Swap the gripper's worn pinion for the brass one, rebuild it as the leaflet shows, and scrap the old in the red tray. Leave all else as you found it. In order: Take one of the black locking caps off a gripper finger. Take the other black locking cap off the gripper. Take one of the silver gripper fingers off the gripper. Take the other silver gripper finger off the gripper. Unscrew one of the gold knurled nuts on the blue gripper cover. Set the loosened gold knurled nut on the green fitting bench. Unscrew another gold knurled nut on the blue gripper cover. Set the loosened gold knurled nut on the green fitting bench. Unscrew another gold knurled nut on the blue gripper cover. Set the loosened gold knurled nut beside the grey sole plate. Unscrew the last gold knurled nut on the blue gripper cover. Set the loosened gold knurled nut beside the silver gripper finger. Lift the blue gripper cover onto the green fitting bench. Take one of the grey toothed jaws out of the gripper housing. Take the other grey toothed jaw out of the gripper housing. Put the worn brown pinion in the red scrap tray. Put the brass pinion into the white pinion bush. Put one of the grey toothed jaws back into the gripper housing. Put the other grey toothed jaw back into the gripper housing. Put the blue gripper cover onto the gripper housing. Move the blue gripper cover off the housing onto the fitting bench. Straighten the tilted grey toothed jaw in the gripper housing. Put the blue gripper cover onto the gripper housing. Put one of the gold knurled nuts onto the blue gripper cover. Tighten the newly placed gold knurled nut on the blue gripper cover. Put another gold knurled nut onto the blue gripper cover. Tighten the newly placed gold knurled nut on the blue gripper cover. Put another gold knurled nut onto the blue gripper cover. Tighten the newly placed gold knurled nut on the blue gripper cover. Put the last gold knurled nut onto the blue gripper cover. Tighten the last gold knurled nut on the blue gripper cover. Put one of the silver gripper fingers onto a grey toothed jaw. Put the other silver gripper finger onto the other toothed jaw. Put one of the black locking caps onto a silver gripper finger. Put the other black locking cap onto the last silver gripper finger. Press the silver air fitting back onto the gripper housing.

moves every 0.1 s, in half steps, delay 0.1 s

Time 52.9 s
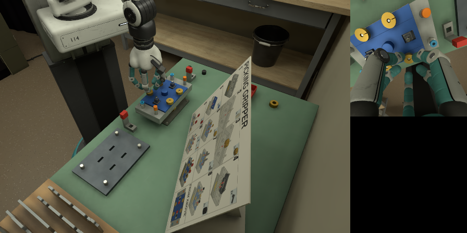C547 R476626413500600500407500536032t500476647i522493646m514519647r486519647l477493647e438473441

R497500500
R497508500
R497518500
R499524499
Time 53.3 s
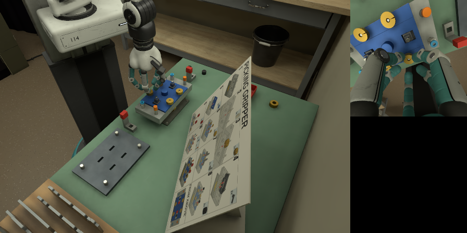C547 R476628413500600500407500536032t500476647i523493646m514519647r486520647l477493647e439474441

R499526499
R497522500
R497514500t500503499i499500500m499498500r501499500l502501500
R497506500t500506499i496501500m497496500r503496500l505502500
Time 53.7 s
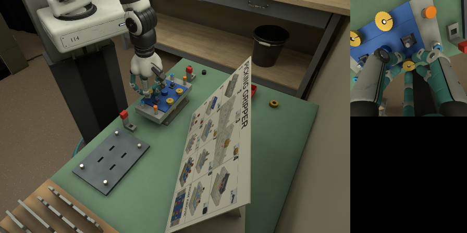C547 R476633413500600500407500536032t500476647i522493646m514519647r486520647l477493647e444476437

Rm497496500
Rt500505500i496501500m497496500r503496500l505502500
Rt500504500i495501500m497495500r503496500l505501500
Rt500499500i496501500m498497500r503496500l501500500
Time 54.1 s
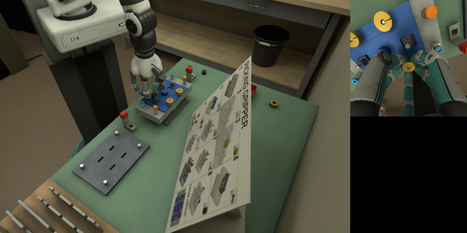C547 R476634413500600500407500536023t500481647i519494647m512516647r488516647l482494647e445477436

Rt500501500i499500500m498498499r501498499l502501499
R497500500t500507496i491503495m493491494r506492494l510503494
Rt500514493i484506490m489485489r511485489l519506489
Rt500517490i478508485m486481485r514481485l524508485
Rl522508486
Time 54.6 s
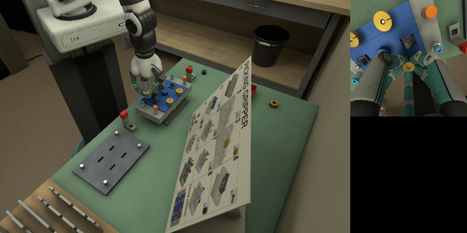C547 R476634413500600500407500536019t500482646i517494646m510514647r490515646l483494647e445477436

Ri480507487r512482487
hold
Rm487481486
hold
R497498500500496500500
R497498500500470500500
R497498500500440500500
